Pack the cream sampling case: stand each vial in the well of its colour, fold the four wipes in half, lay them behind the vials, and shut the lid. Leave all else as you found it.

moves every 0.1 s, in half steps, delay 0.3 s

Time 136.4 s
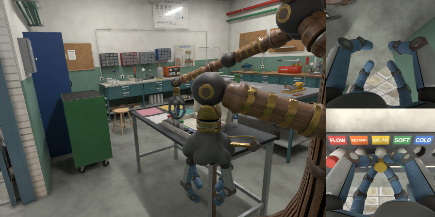C515 R526620624500600500473500404025t500479678i522500678m500523678r478500678e620511598 L530591361500600500548500412056t500537679i538500679m500462679r462500679e628544332

R502508498
R502508500
R504508501
R504508501
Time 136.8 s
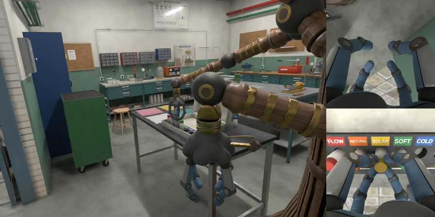C515 R526622624500600500473500404025t500479678i522500678m500523678r478500678e619512597 L530591361500600500548500412056t500537679i538500679m500462679r462500679e628544332

hold
R504498499
hold
hold
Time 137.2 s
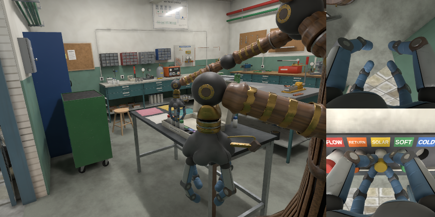C515 R526624624500600500473500404025t500479678i523500678m501523678r478500678e618514595 L530591361500600500548500412056t500537679i538500679m500462679r462500679e628544332

hold
hold
hold
Rt500508496i487501494m500487494r511499495
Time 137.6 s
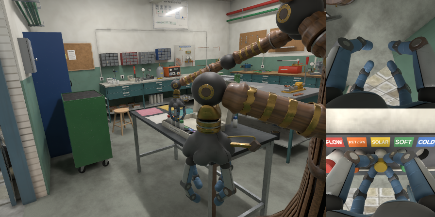C515 R526624624500600500473500404025t500479678i523500678m501523678r478500678e618514596 L530591361500600500548500412056t500537679i538500679m500462679r462500679e628544332

Rt500503499i496500498m500495498r504500498
Rt500499500i501500500m500501500r499500500
Rt500499500i501500500m500501500r499500500
Rt500498500i502500500m500502500r498500500
Rt500498500i502500500m500502500r498500500
Rt500494500i506500500m500506500r494500500
Rt500488500i511500500m500511500r488500500
Rt500485500i514500500m500514500r485500500
hold
R502498500r493500501
